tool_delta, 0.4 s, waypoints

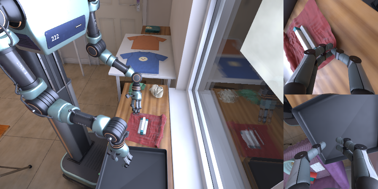R -91 713 352, 0 100 0, 93 0 -38, 26, tips 0 -22 145, 12 21 147, -12 21 147. L -35 814 743, -4 85 -53, -58 41 70, 0, tips 0 9 145, 12 -2 146, -12 -1 147. Base. Camera 846, 1 66 75, 100 -1 0

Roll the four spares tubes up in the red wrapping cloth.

R500500500500500500501t500500500i500500500m500500500 L527463529497503506500t500480489i500515492m500517490 B492527536
